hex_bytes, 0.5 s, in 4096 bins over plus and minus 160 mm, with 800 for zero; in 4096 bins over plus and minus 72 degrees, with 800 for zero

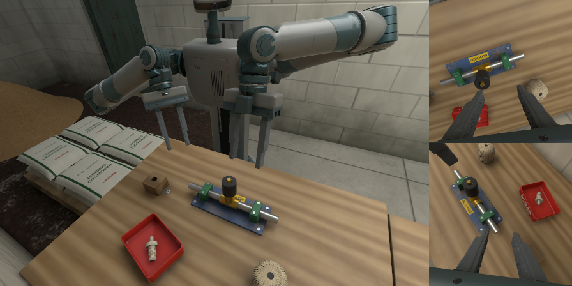R -143 402 511, 17 85 -49, -94 0 -33, 45. L 54 369 395, -11 95 -30, 79 -10 -60, 65. Base. Camera 584, -5 62 78, 100 7 0

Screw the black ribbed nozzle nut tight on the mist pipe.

800800800800800800A5281485979A7DD7A27FE7DB800800800
